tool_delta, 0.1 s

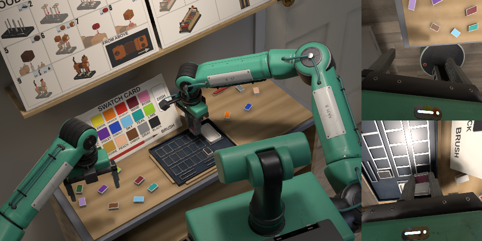R -61 1278 1279, 1 100 -1, -60 1 80, 29. L -326 1164 952, 0 100 0, 95 0 32, 110. Base. Camera 1331, -6 70 72, 100 8 0

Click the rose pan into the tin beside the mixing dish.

R508506507499501506489 L500500500 B500500500
